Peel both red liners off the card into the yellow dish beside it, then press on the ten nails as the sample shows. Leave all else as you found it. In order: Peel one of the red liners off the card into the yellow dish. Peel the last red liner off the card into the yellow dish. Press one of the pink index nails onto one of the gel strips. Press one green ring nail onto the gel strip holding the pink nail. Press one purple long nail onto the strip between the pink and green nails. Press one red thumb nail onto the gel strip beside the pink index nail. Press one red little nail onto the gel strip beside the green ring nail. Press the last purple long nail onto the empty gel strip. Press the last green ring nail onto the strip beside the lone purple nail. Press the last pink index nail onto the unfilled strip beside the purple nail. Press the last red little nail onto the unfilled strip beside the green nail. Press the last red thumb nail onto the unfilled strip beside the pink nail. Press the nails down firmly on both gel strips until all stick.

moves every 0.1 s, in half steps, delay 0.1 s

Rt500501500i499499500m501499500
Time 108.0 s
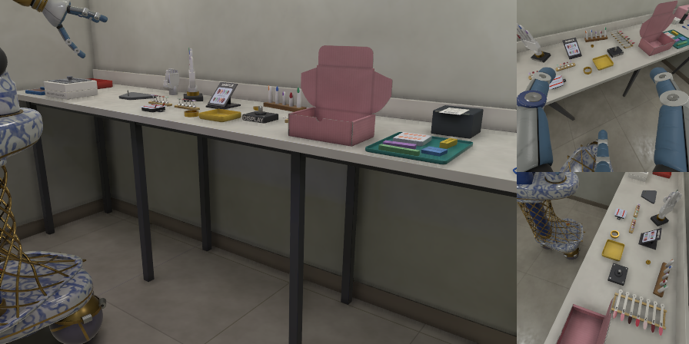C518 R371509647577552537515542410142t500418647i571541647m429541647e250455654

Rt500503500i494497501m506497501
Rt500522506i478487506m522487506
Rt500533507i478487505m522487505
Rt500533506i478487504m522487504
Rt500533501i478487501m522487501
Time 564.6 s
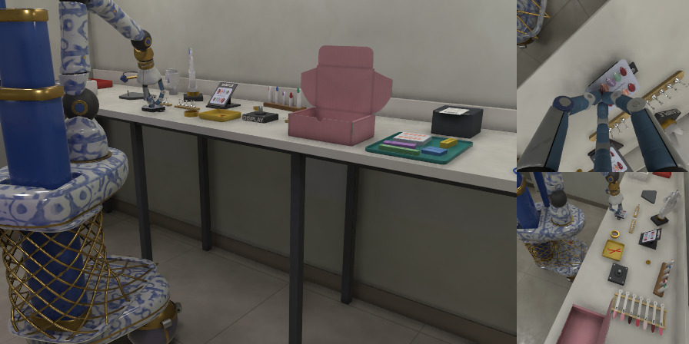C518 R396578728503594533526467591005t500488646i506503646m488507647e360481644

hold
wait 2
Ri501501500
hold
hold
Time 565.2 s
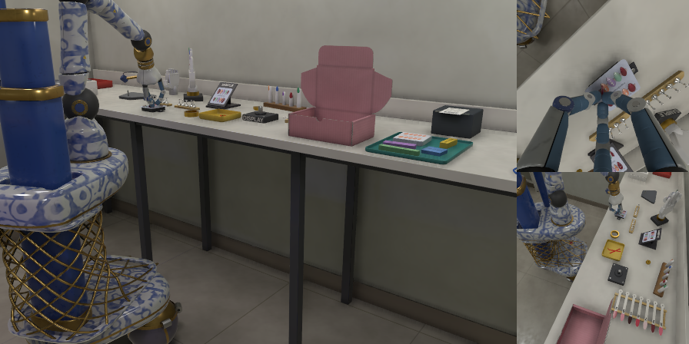C518 R396578728503594533526467591006t500488646i507504646m488507647e360481644

Ri501501500
hold
Ri501501500
Ri502501500
hold
Ri502501501
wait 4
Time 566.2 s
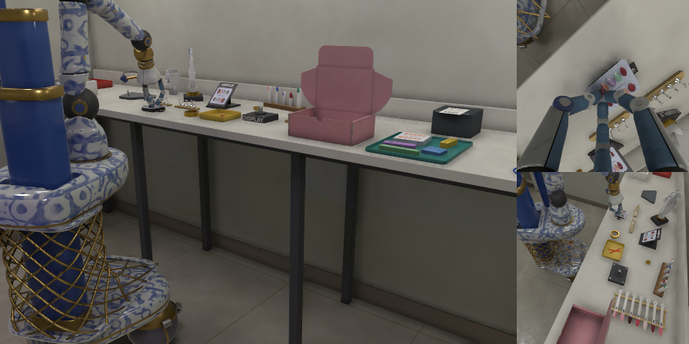C518 R396578728503594533526467591008t500488646i510506647m488507647e360481644

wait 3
R498502499
hold
R496502498
hold
R497502501
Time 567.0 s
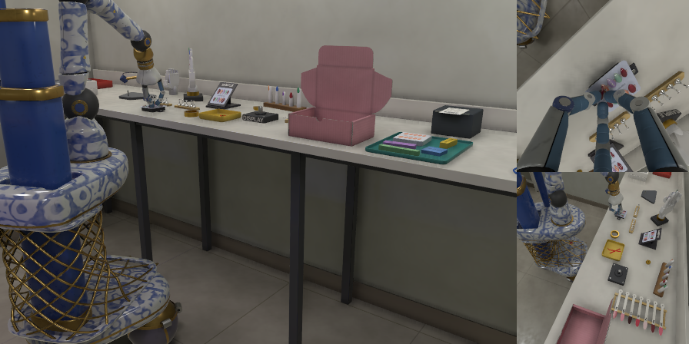C518 R395579728503594533526467591008t500488646i510506647m488507647e359481644

R497502501
R498502499
hold
hold
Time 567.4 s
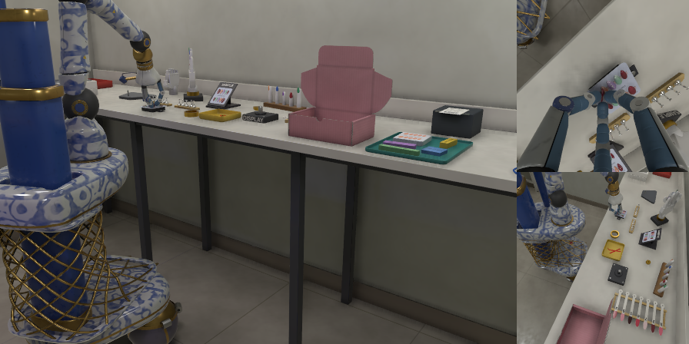C518 R395579728503594533526467591008t500488646i510506647m488507647e359481644

hold
hold
Ri499499500
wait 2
Ri499499500
hold
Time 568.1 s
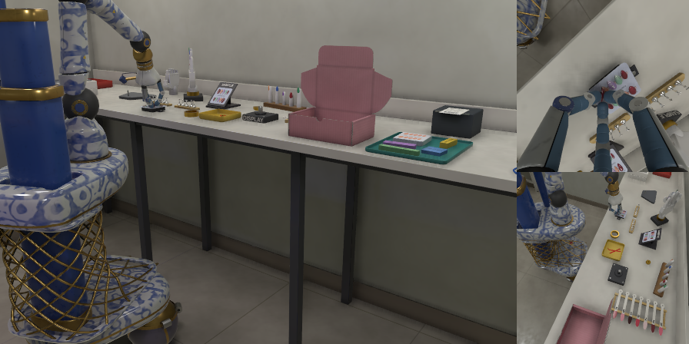C518 R395579728503594533526467591007t500488646i509505647m488507647e359481644

Ri499499500
Ri499499500
Ri499499500
hold
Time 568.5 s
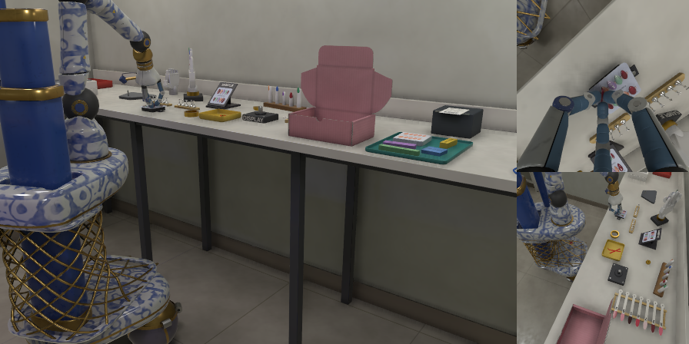C518 R395579728503594533526467591007t500488646i508504647m488507647e359481644

Ri499499499
Ri498499499
Ri497499499
hold
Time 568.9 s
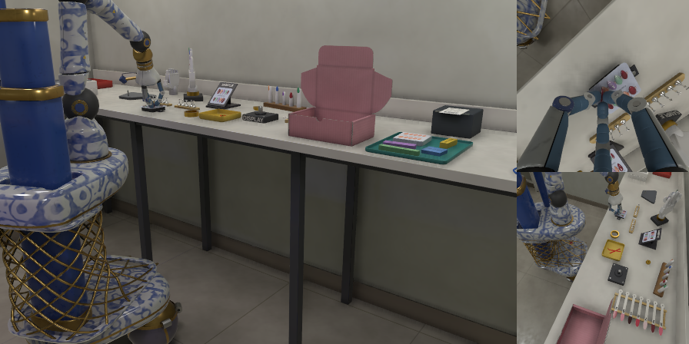C518 R395579728503594533526467591006t500488647i507504647m488507647e359481644

Ri498500500
hold
Ri500500499
Ri502499500
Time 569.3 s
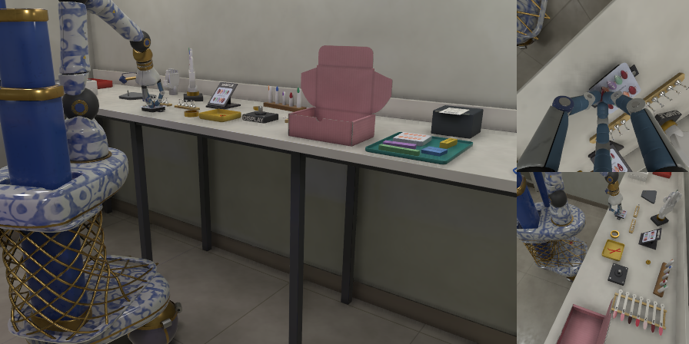C518 R395579728503594533526467591006t500488647i506505647m488507647e359481644

hold
hold
R500500500499494502500
R500500500499486502500i500499500
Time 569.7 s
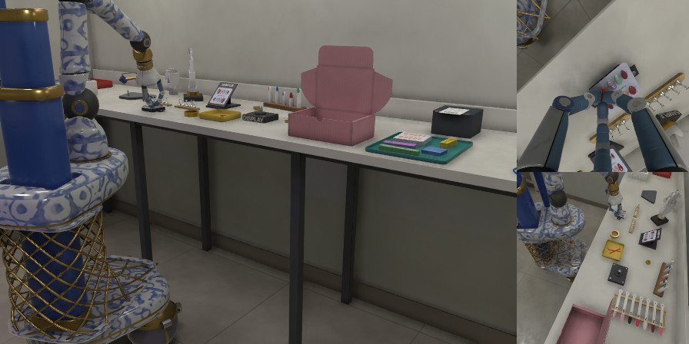C518 R395579728502594533525468591006t500488647i508504647m488507647e360481644

R502500501499484502500i499499500
R502500501499484502500i498499499
R502500501499484502500
R502500501499484502500
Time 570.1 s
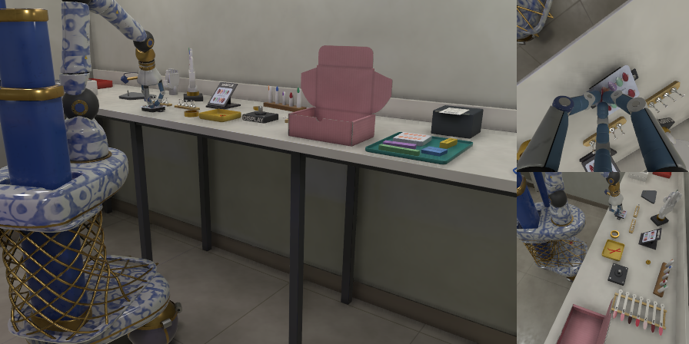C518 R395579728497595532513469594006t500488647i507504647m488507647e362481644

R502500501499484502500
R502500501499484502500i499500500
R502500501501484503500
R502500501501486503500
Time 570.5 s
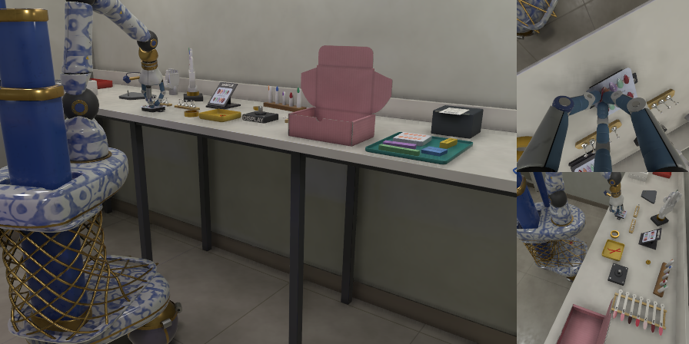C518 R395579728492595531502469595006t500488647i507504647m488507647e365481645

R502500501499486502500i500500499
R502500501499484502500i501500500
R502500501499484502500i501499500
R502500501499484502500
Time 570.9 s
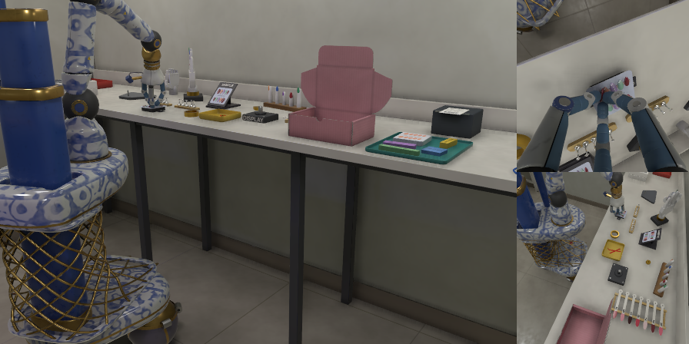C518 R395579728487595529492469595007t500488647i507504647m488507647e368482646

R501500503499484502500
R504500502499486502500t500501500i499500500
R504500502499490502500
hold
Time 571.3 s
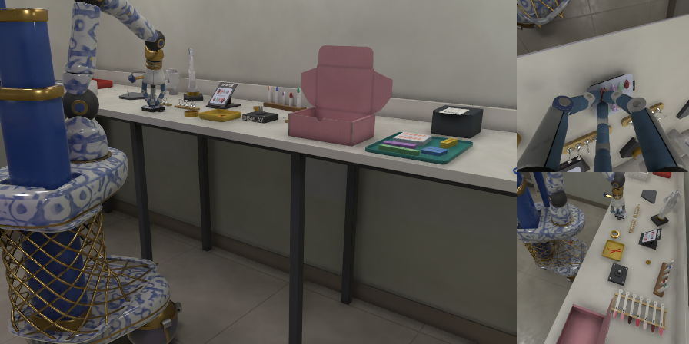C518 R395579728483595528484470594007t500488647i507504647m488507647e372482647

hold
hold
Rt500502499
Rt500503499
hold
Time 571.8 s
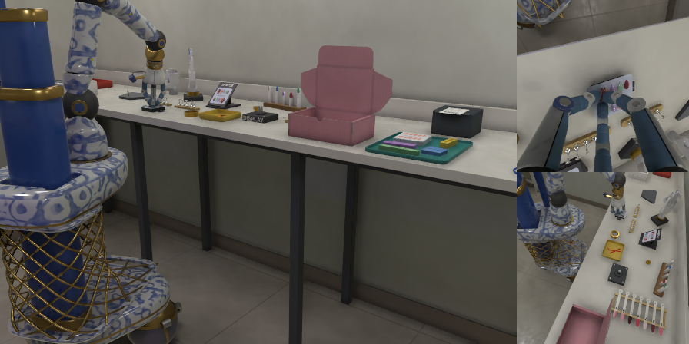C518 R395579728483595527484470594006t500488647i507504647m488507647e372482647

hold
hold
R501498503
Rt500502499
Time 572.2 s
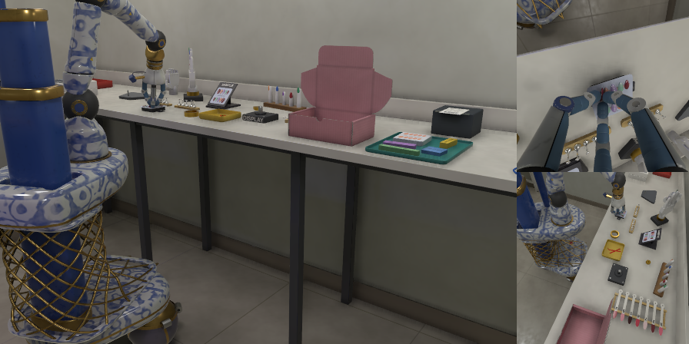C518 R395579728483595527484470594006t500488647i507504647m488507647e372482647

Rt500501499
R504500502500494500500t500501499
R504500502502488501500
R504500502502486501500t500502499
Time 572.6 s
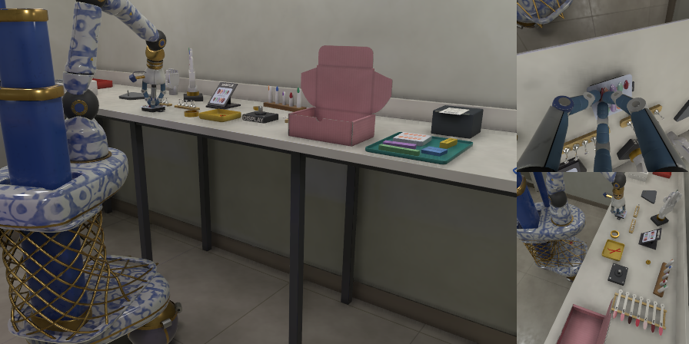C518 R395579728481595527480470593007t500487647i507504647m488507647e373483647

R503498504500484500500t500503499e524506501
R504498505499484502500t500504498
R505500503501484503500
R505500503502484501500
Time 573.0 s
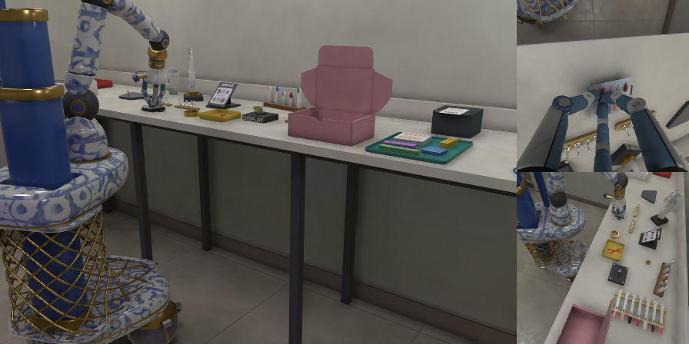C518 R395579728477594524470470591007t500487647i507504647m488507647e377484647

R504500505500484500500
R506500505500484500500
R506500505502484501500t500504499
R505498507502484501500
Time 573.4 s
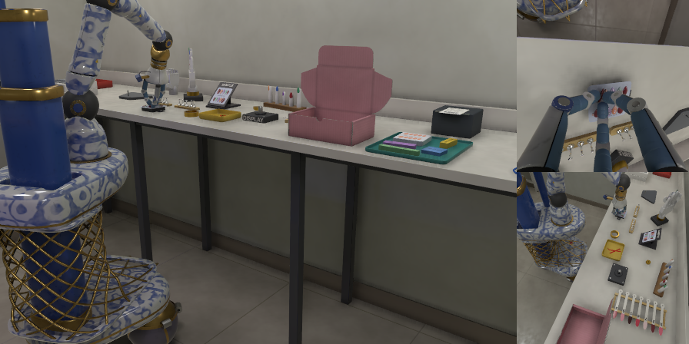C518 R395579728472594521459469586007t500486648i507504647m488507647e381485648

R507500508502484501500
R507500508502484501500
R507500508502484501500t500504498
R507502508502484501500
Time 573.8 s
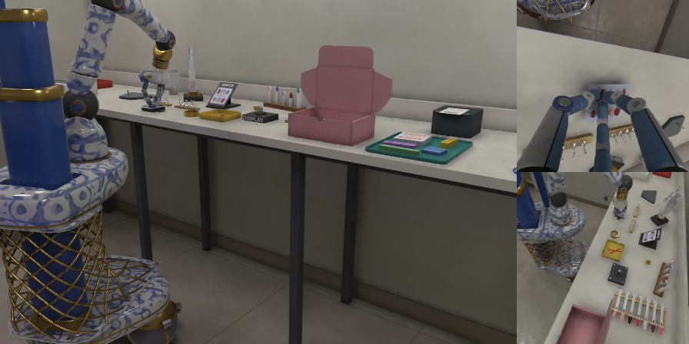C518 R394579728469593517451469581008t500486648i507504647m488507647e385486649

R509502509503486499500
hold
R509502509501496498500
hold
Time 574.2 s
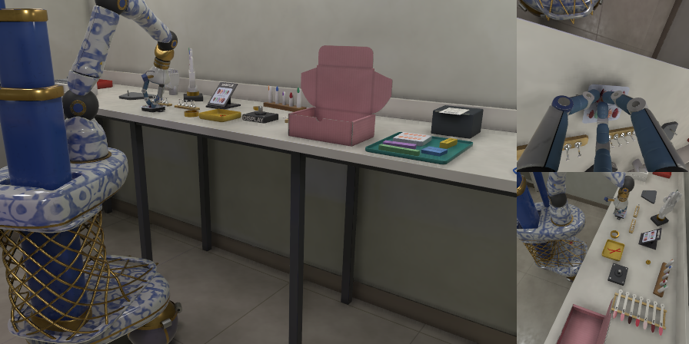C518 R394579728467593514446469578007t500486648i507504647m488507647e387487650

R509500509504500497500
Rt500504498
hold
hold
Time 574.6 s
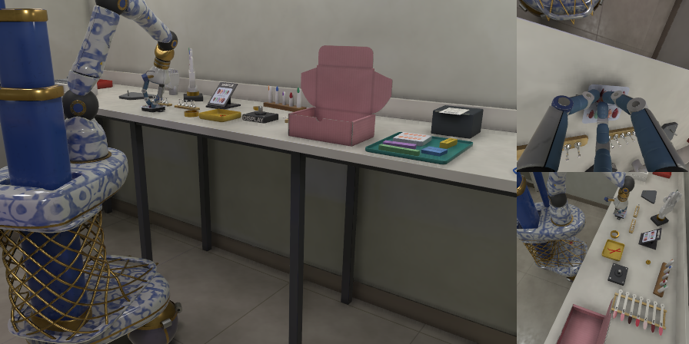C518 R394579728467593515446469578008t500486648i507504647m488507647e387487650

R507500508
R505500507
R506500505t500504498
R504500505
R503500504
R503498504
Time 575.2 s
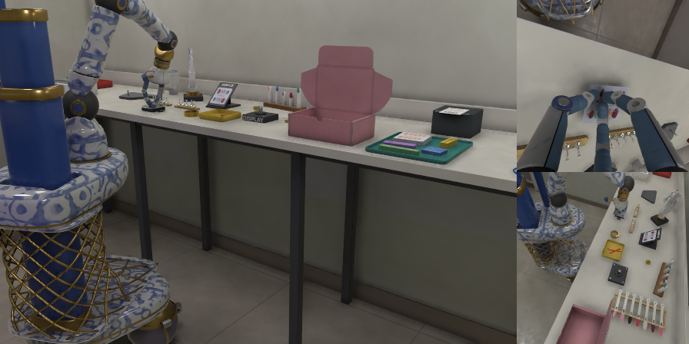C518 R394579728467593515446468578008t500486647i507504647m488507647e386487650

R502498501
hold
hold
R501500503t500502499
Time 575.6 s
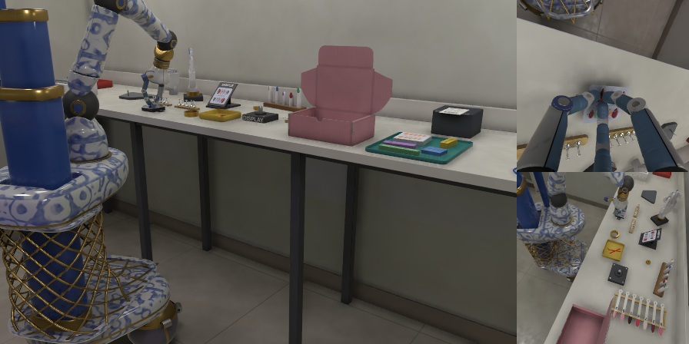C518 R394579728468593515446468578007t500487647i507504647m488507647e386486650

hold
hold
hold
R499498502
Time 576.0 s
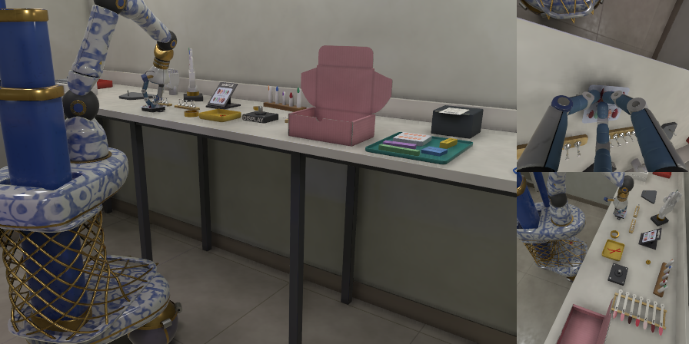C518 R394579728468593516446468578007t500486647i507504647m488507647e386486649

hold
R502498501
R502498501t500501500
R500496500
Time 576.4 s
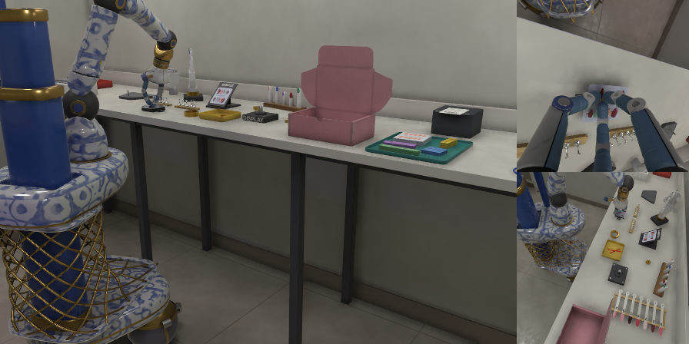C518 R394578728468593516446468578006t500488646i507504647m488507647e385486649

hold
hold
hold
hold
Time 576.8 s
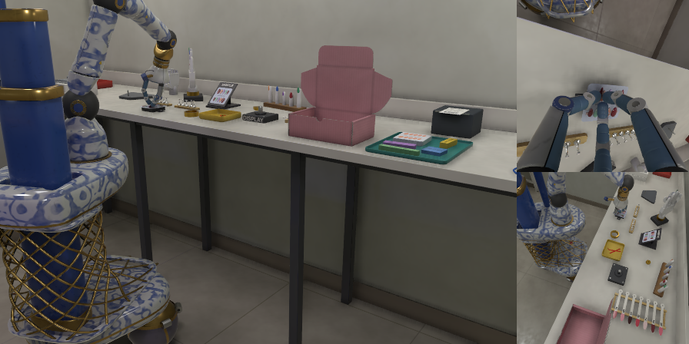C518 R394578728468593516446468578006t500488647i507504647m488507647e385486649

hold
hold
hold
R500496500
